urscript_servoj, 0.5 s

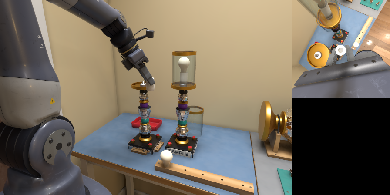R joints -4 5 102 -28 55 -120, 454 -54 324, 37 -35 -86, -69 -73 0, 29. Torso joints 461. Base. Camera -122 -348 458, 84 45 -29, 46 -89 -4
servoj([-0.0776, 0.0810, 1.7830, -0.4835, 0.9557, -2.0864])
rq_move(187)
set_torso([0.461])
set_base([0.000, 0.000, 0.0000])

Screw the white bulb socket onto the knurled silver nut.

servoj([-0.2846, 0.1843, 1.5930, -0.4916, 1.0977, -1.9813])
rq_move(201)
